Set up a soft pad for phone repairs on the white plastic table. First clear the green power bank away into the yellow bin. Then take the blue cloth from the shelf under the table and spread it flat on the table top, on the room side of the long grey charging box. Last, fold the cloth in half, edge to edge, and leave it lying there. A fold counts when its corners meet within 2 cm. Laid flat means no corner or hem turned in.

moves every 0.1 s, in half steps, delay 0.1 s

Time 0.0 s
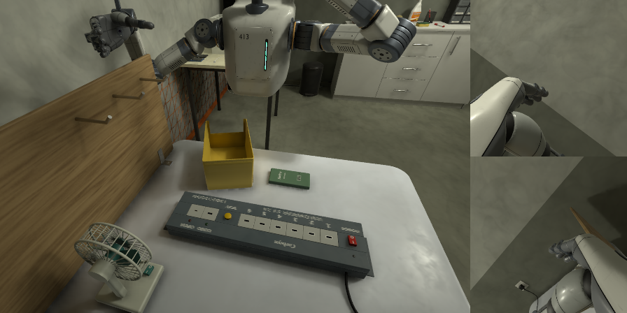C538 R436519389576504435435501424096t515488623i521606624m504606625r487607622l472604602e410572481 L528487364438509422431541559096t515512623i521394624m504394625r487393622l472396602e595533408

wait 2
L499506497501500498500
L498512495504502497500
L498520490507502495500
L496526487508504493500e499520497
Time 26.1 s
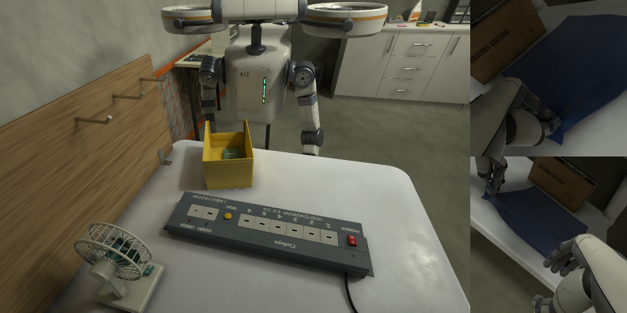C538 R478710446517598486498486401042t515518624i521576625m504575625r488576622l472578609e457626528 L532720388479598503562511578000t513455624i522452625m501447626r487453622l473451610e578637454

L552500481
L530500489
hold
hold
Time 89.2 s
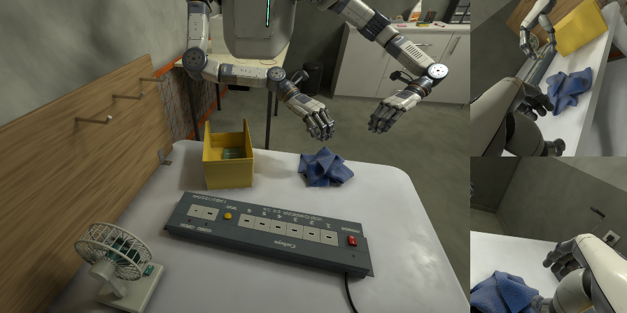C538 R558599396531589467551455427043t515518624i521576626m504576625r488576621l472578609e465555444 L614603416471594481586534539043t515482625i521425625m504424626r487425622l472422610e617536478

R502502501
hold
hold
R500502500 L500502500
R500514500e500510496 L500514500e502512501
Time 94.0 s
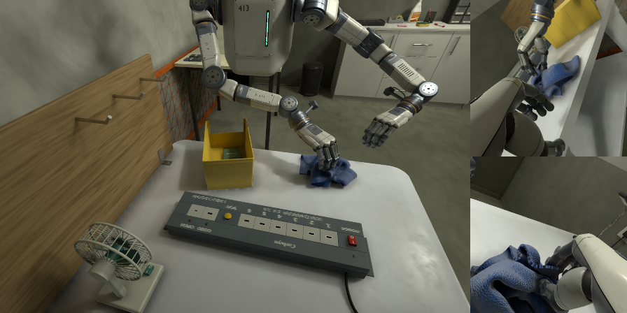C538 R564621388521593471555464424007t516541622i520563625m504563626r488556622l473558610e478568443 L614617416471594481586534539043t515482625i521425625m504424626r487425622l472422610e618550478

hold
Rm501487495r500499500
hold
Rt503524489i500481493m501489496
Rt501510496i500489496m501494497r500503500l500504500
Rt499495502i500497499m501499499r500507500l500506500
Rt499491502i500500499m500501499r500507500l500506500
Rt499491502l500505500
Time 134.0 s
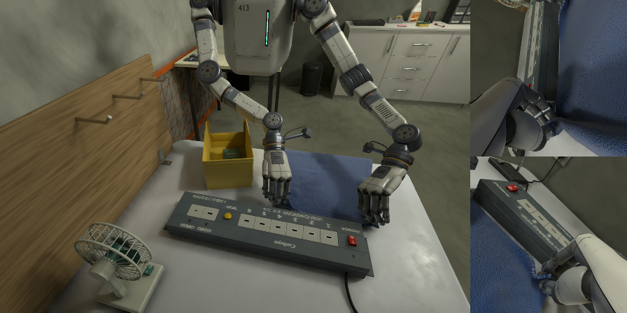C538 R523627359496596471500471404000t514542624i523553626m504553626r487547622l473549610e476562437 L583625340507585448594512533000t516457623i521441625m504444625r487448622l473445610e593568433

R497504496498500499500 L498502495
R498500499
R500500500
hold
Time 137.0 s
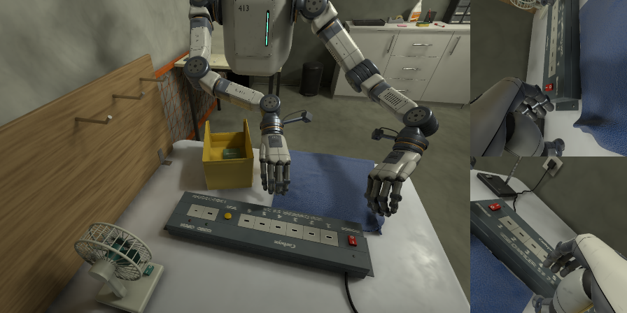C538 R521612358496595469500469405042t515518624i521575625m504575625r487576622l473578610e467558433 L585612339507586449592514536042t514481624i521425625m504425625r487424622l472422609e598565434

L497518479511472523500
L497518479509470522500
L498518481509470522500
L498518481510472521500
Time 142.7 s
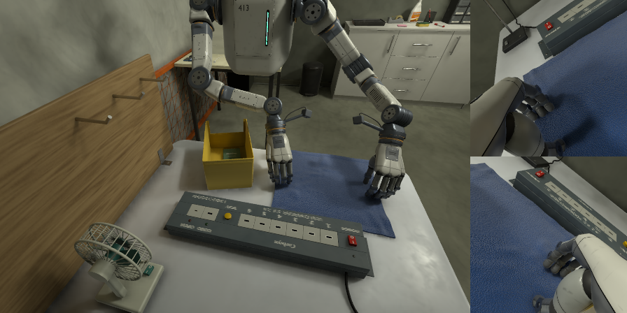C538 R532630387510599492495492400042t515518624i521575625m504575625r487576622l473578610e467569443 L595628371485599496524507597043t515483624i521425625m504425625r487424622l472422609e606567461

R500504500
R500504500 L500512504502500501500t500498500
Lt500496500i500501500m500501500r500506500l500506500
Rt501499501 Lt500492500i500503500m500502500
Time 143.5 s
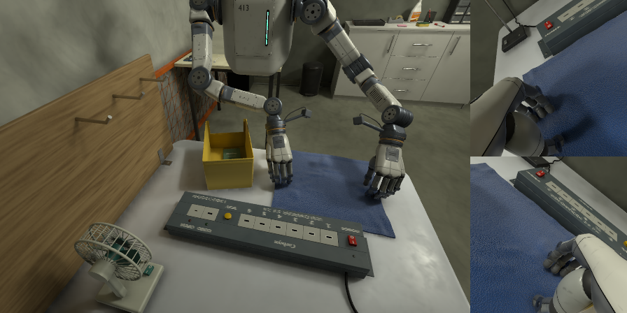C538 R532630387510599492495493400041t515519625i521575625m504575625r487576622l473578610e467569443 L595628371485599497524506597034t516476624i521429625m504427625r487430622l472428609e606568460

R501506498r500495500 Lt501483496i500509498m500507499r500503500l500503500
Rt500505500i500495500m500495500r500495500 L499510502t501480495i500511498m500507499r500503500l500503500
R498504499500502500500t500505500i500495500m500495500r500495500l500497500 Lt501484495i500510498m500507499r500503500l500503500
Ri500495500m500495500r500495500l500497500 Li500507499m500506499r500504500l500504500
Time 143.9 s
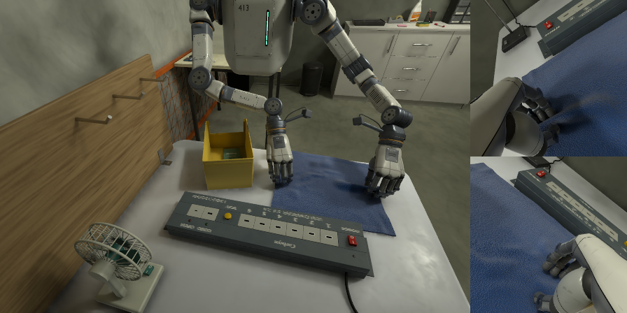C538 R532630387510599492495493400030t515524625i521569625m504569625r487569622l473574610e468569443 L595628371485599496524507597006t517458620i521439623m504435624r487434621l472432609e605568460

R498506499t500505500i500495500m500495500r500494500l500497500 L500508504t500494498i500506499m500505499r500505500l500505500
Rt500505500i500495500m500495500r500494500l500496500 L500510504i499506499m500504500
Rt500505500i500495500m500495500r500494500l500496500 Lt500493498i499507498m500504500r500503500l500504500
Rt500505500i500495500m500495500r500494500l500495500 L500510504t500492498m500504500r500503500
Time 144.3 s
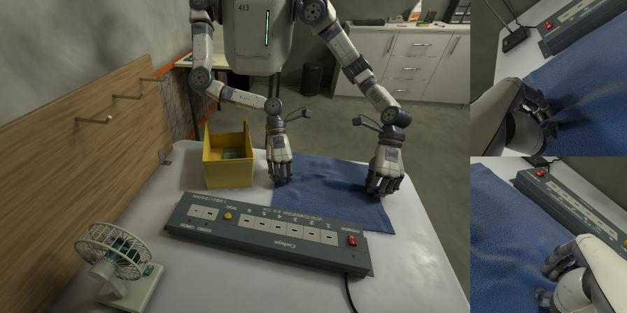C538 R532630387510599492495493400020t515528625i521563626m504563625r487563622l473570610e468569443 L595629371485599496524508597003t517458620i521440624m504439623r488439621l472437609e605568460

Rt500505500i500494500m500495500r500494500l500495500 L500512504i500508498l500503500
Rt499505500i500494500m500495500r500494500l500495500 Lt501491497i500509498m500504500r500503501
R498506499t499505500i500494500m500495500r500494500l500494500 Ll500502500
Rt499505500i500494500m500495500r500494499l500494500 Lt501490496i500510497m500504499r500502500l500502500
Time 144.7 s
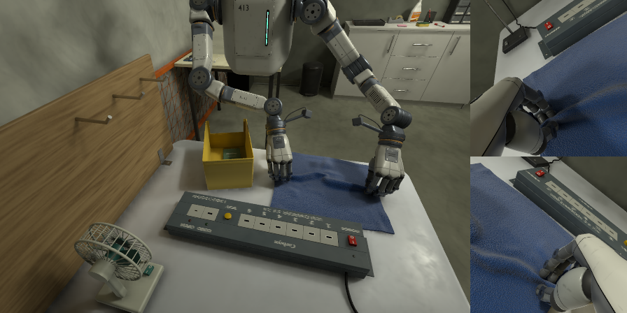C538 R532630387510599492495493400008t516534625i521557626m504557625r487556622l473564610e468569443 L594628370485599496524508597001t517457621i521440625m504441624r488442621l472440609e605568460

Rt500506500i500494500m500495500r500493499l500494500 Lt500489496i500511497m500504499r500502500l500502500
Rt500506500i500493499m500495500r501494500l500494500 Lm500504499r500502500l500502500
R498508499t500503499i500493498m500494499l500494500 Li499511496m500504499
Rm500493499l500494499 Lt500488495i499511496m500505499r500502500l500502500
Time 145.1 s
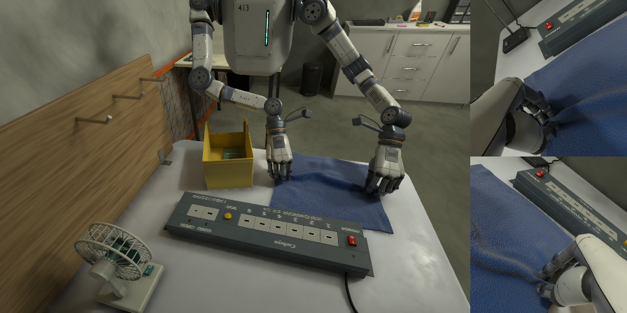C538 R532630386510599492495492400002t516535626i522552626m504553626r488548622l472555610e468569443 L594628370485599495524508597000t517457621i521441625m504442624r488445621l473443609e605568460

R499508502t500511497i499494498m500497498l500494499
R499506502t501521493i498491496m500496497
Rt502529489i498487494m501494496 Li499512496
Rt502530488i498485494 Lt501487495
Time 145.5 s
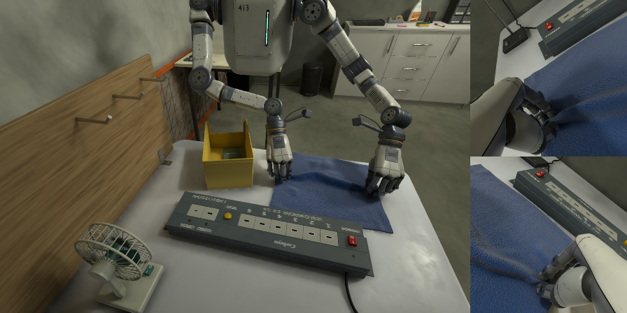C538 R532630386510599492495492400001t516535626i521550625m504553626r488547622l472550609e468569443 L594628370485599495524508597000t517457621i521441625m504443624r488446621l473444609e605568460

hold
Lr500501500
Ri498486494 Lm501505499l500501500
hold
R497492496 L501498503
R497472492 L498478499t501486494i500513495
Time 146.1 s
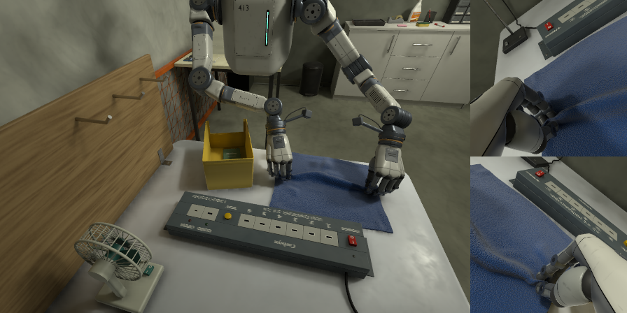C538 R532630387510599492495493400000t517537625i524550626m505553626r488547622l472549609e467569443 L595628371485599496524508597000t517457621i521441625m504443624r488447621l473445609e606568460

R496456485 L498458490m500505498r500501500
R496448482 L497446483m500505498l500501500
R494442472496500500500 L495442475498502504500
R489436463489500499500e485476477 L493436465496504507500
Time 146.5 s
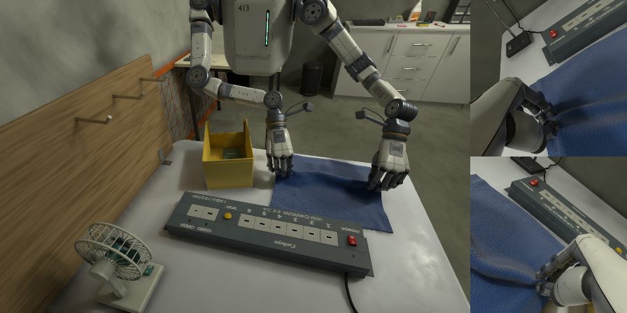C538 R532622384510599492494493400000t517537625i525550626m505553626r488547622l472549609e466567441 L594621369485599497524507597000t517457621i522441625m504444625r488447621l473445609e608565459

R488434458487500498500i495486494e483472476 L492432458497506510500
R487434455487500498500 L491432455497506510500
R487436455487500500500 L491436455495504509500
R487436455485500499500 L491436455496504507500
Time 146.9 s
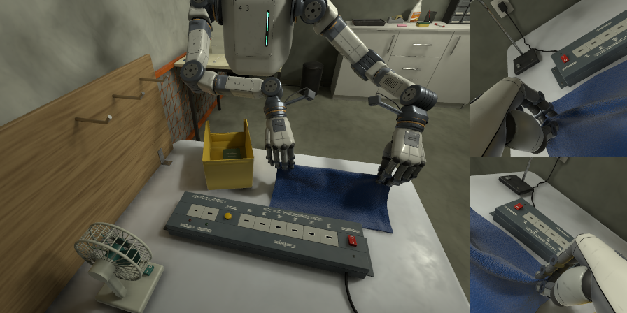C538 R529608375511598484494485401000t517538625i526550626m505552626r488547622l472549609e463561436 L592606360479598495528510596000t517457621i522441625m504444625r488448621l473446609e610562451

R488434453486500497500 L489436454495506509500
R489440456487500498500 L489440454495506509500
R488446458491500500500e496470482 L489446459
R490456461496500500500e498470481 L491454464499500502500
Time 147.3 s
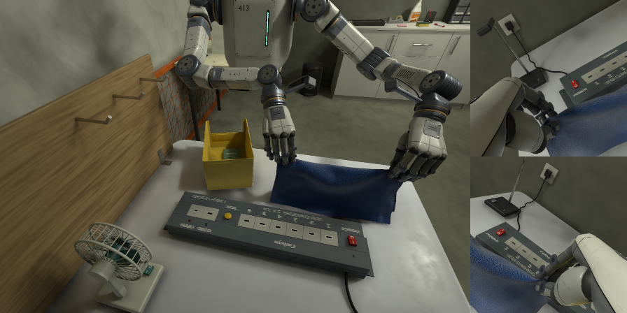C538 R527594364512596474494475403000t517538625i526550626m505552626r488547622l472549609e461556432 L590593350473596494530515594000t517457621i522441625m504444625r488448621l473446609e609558441

R491462464e500468482 L493462465
R493466465e499460479 L491466464
R494474472e497466483 L493474474
Re499486493 L496490489
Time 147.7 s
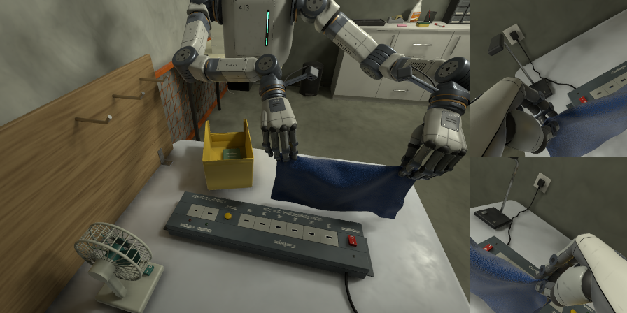C538 R524584355512595473494473404000t517538625i526550626m505552626r488547622l472549609e461547427 L588583342472596493530516594000t517457621i522441625m504444625r488448621l473446609e607553432

R501496498
L500500500
hold
hold
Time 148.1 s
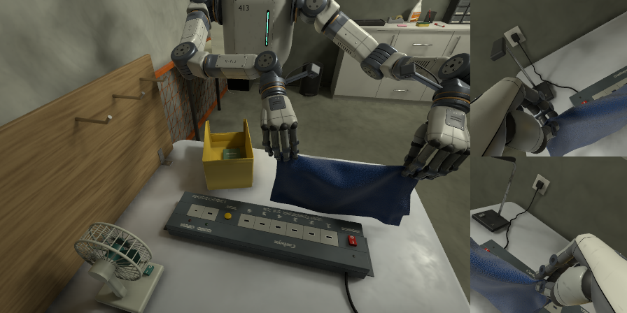C538 R524583354512595473494473404000t517538625i526550626m505552626r488547622l472549609e461547427 L587582341472596493530515594000t517457621i522441625m504444625r488448621l473446609e607553431

hold
hold
hold
hold
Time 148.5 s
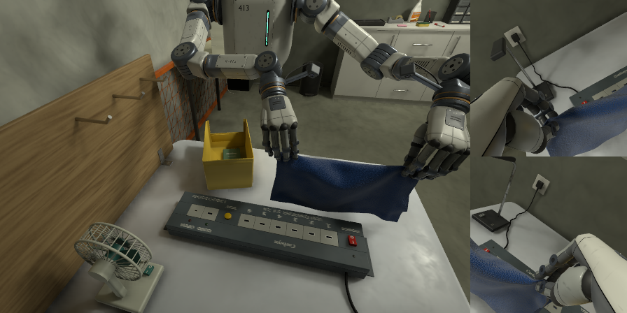C538 R524583354512595472494473404000t517538625i526550626m505552626r488547622l472549609e461547427 L587582341472596493530516594000t517457621i522441625m504444625r488448621l473446609e607553431

hold
hold
hold
hold
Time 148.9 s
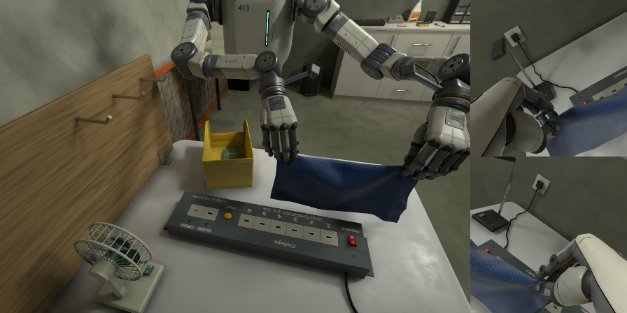C538 R524583354512595473494473404000t517538625i526550626m505552626r488547622l472549609e461547427 L587582341472596493530516594000t517457621i522441625m504444625r488448621l473446609e607553431

hold
hold
hold
hold
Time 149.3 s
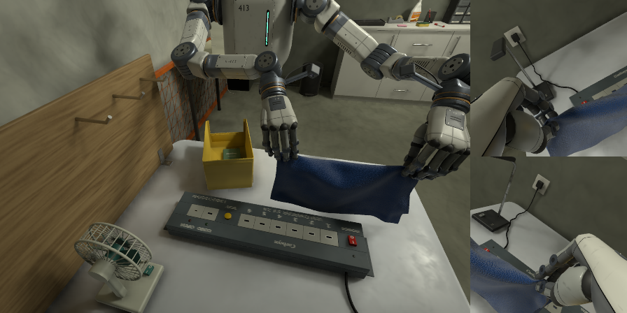C538 R524583354512595473494473404000t517538625i526550626m505552626r488547622l472549609e461547427 L587582341472596493530516594000t517457621i522441625m504444625r488448621l473446609e607553431

hold
hold
hold
hold
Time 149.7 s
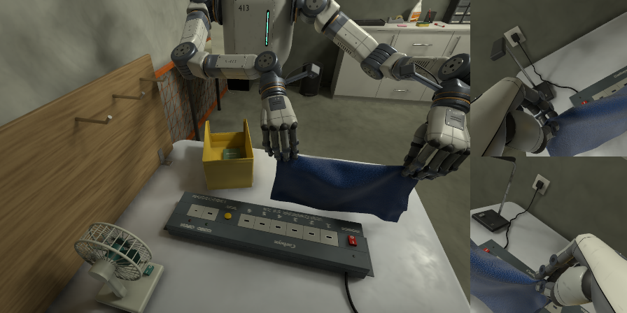C538 R524583354512595473494473404000t517538625i526550626m505552626r488547622l472549609e461547427 L587582341472596493530516594000t517457621i522441625m504444625r488448621l473446609e607553431

hold
hold
hold
hold
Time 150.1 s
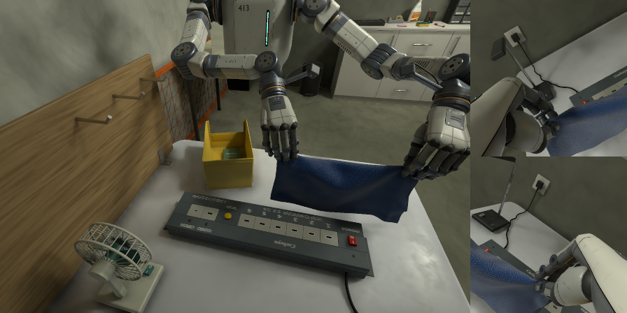C538 R524583354512595473494473404000t517538625i526550626m505552626r488547622l472549609e461547427 L587582341472596493530516594000t517457621i522441625m504444625r488448621l473446609e607553431

hold
R501520507 L502518505
R501540516 L504536511
R503548526 L507544521
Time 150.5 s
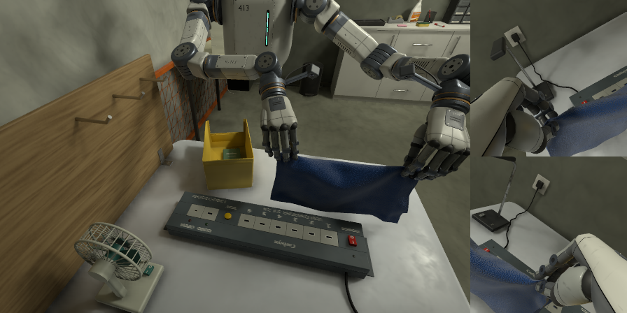C538 R524586355512595473494473404000t517538625i526550626m505552626r488547622l472549609e461549428 L588585342472596493530516594000t517457621i522441625m504444625r488448621l473446609e607555433

R507546535 L509542531
R511544544 L511542544
R512544551e496526516 L512544551
R511544553 L513544554
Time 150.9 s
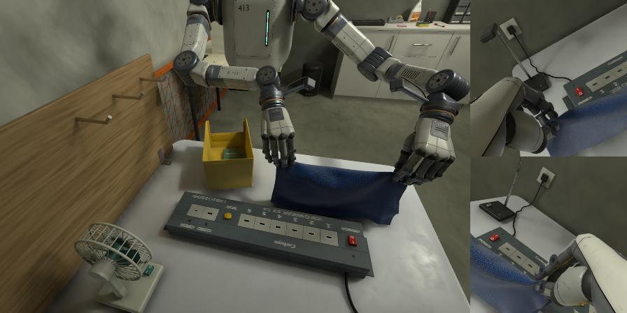C538 R526595362512595472494473404000t517538625i526550626m505552626r488547622l472549609e460554431 L589593348472596493530516594000t517457621i522441625m504444625r488448621l473446609e608558439

R513546554 L513546554500502500500
R516550553499498502500 L514550552493502501500
R514554552498494504500 L513554554488502501500
R514556552497492505500e501524521 L513556554485500499500
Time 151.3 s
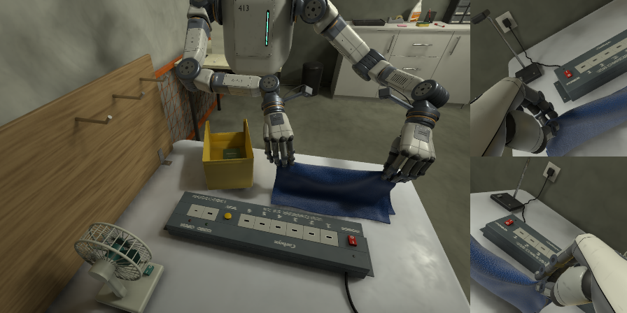C538 R529607375512595472495472404000t517538625i526550626m505552626r488547622l472549609e460563437 L593605361471595490531519593000t517457621i522441625m504444625r488448621l473446609e609564455

R516560553497490505500 L513558554482500500500
R514558552497490505500 L514556552484500501500
R513556554499492506500 L513556554485500499500
R512544547 L511546548489500499500
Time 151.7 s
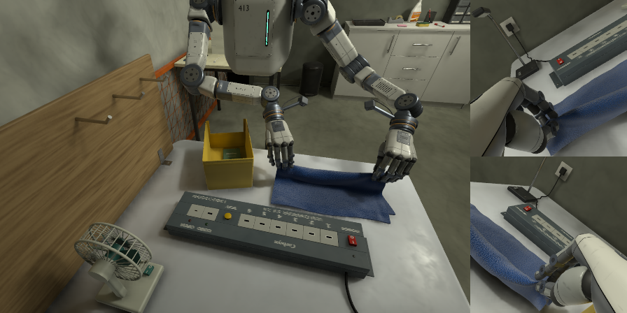C538 R532618385510595470503470405000t517538625i526550626m505552626r488547622l472549609e461567441 L595615371471593479531530590000t517457621i522441625m504444625r488448621l473446609e604569465

R512536542e512516517 L511536541
R510530539 L511528539
R509524536 L509524536
R506514523 L504514522502502501500
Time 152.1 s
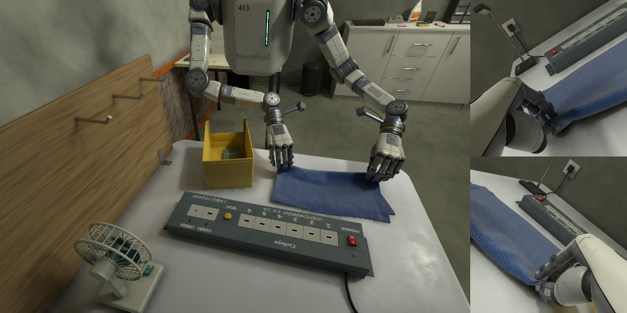C538 R534626395509595470505469405000t517538625i526550626m505552626r488547622l472549609e463571446 L598623380472592474530534589000t517457621i522441625m504444625r488448621l473446609e599572473

L503506508
hold
hold
Rt501526489i493487494 Lt500487495
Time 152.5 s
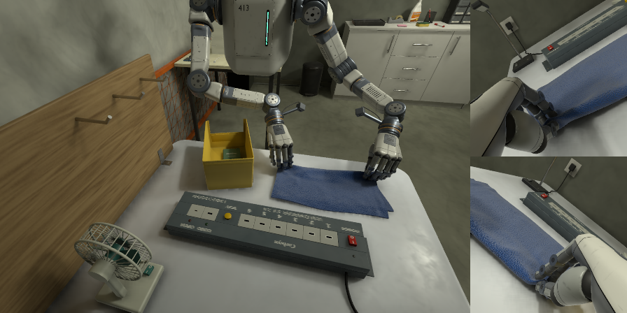C538 R535628398509595470505470405000t517538625i526550626m505552626r488547622l472549609e464572447 L599625383471592475531534589000t517457621i522441625m504444625r488448621l473446609e599573474

Rt500516493i494493497m499500498r499506501l499506502 Lt499495498i499507497m500500499r500495501l499495501
Rt499497498i498508500m499512499r499516501l498514502 Lt498511502i499495500m500490501r500488501l499487501
R500500500t501483499i500518500m500520500r499523500l500522500 Lt498522503i499487500m500487500r500484500l498482500
Rt501480500i500521499r501516499l501519499 Lt498524503i500486500m500485500l500488499
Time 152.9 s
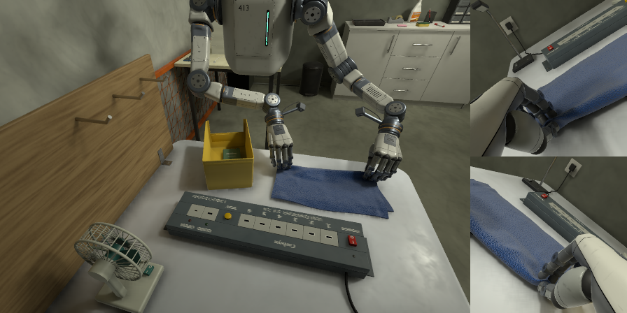C538 R535628398509595470505470405004t514538624i522555626m504558625r487557623l471559611e464572447 L599625383471592475531534589008t516461622i521439625m504438625r488440622l472438610e599573474

Ri499517499m500512501 Lt499515501r500490500l501492499
Rt500493500i500507499m500504500r500506499l501506499 Lt500505500i500497500r500494500l501494499
Rt500499500i500501500 Lm500499500r500496500l501496500
R500496500t500499500i500501500m500501499r500505500l500503500 L500496500t500501500i500499500m500499500r500497500l500496500
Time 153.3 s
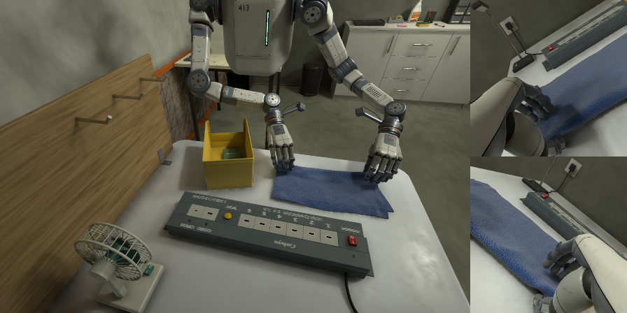C538 R535628398509595470505470405039t515520624i521574625m504574626r488572622l472575609e464572447 L599625383471592475531534589039t515480624i521427625m504426625r488427622l472425609e599573474

R499476497m500501500l500502500 L499476497l500498500
R497456492m500502500r500502500l500502500 L497456492t500502500i500498500m500498500r500498500l500498500
R494456472497502501500 L494456477499498497500
R490468453497504501500e499478475 L491468460497496496500
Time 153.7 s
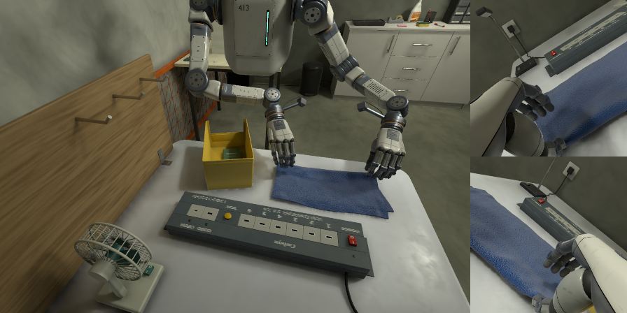C538 R534621395509595469504469405041t515519624i521575625m504575625r488575621l472578609e463571445 L598618381472593475531534589042t515481624i521425625m504425625r488425622l472422609e601571475

R490484436499504502500 L490484444496496496500
R489496429499506502500 L490496436494496495500
R488502427497506501500e517496493 L488500436494496495500
R486502426497506501500e518498496 L487502437496496496500
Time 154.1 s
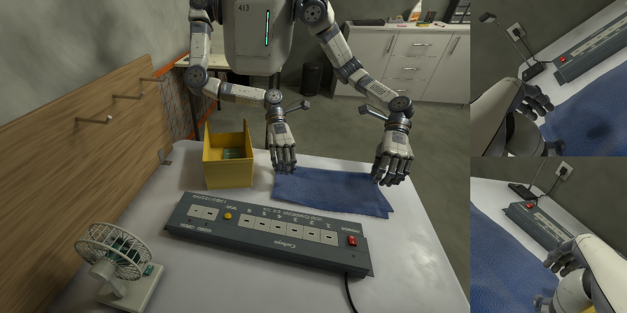C538 R532619382506595468501468405042t515519624i521575625m504576625r487576621l472578609e464567441 L596616369476593471530536589042t515482624i521425625m504424625r488424622l473422609e602571468

R487506428497506501500e523492489 L489504438496496496500
R487510433497506501500 L490508444496496496500
R490518448 L491516455
R493524465 L492524467
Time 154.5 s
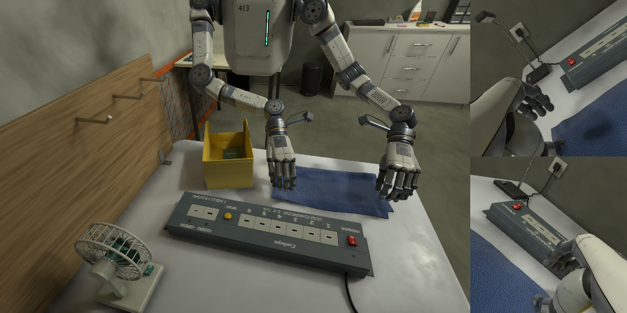C538 R529621366504594467498467406042t515519624i521575625m504576625r487576621l472578609e470565439 L594618355479592468529537588042t515482624i521425625m504424625r488424622l473422609e599573455

R495516484 L496516482498498499500
R499506497500500500500 L498506495
hold
hold
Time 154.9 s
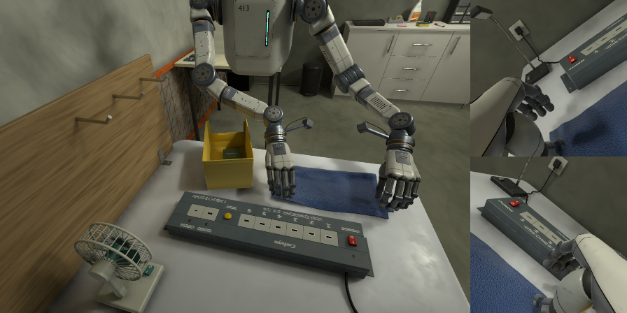C538 R528623364504594467497467406042t515519624i521575625m504576625r487576621l472578609e472565439 L593621353480592467528537588042t515482624i521425625m504424625r488424622l473422609e597574453

R500510500 L500510500
R500518500 L500518500
R500518500 L500518500
R502512501 L500512500
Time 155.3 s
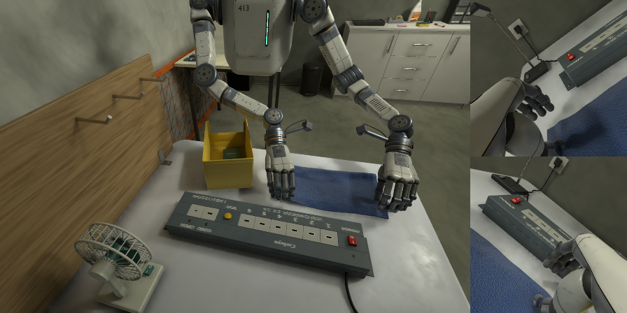C538 R528625364504594467498467406042t515519624i521575625m504576625r487576621l472578609e472566439 L593623353480592467528538588042t515482624i521425625m504424625r488424622l473422609e596574452

R502506501
hold
R505500503 L506500505
R511500505 L512500511
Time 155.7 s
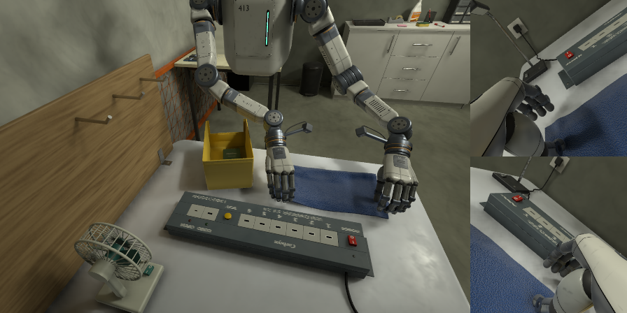C538 R529627364504594467497467406041t515519624i521575625m504576625r487576621l472578609e474566440 L594624353480592467528538588042t515482624i521425625m504424625r488424622l473422609e596574452

R514500507t500499501 L513500513
R513500509 L513500513
R513500509 L514500512
R515500510t500499500 L514500512
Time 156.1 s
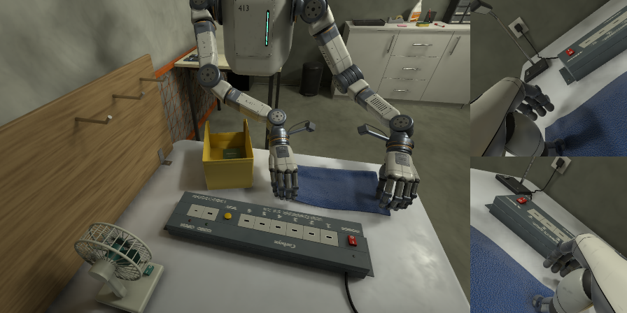C538 R532626366504594467498467406042t515519625i521575625m504576625r487576621l472578609e476566440 L597624356480592467528538588042t515482624i521425625m504424625r488424622l473422609e597574454

R513502509 L514502512
R512502506 L514502512
R509500505t501499500 L509500509
hold
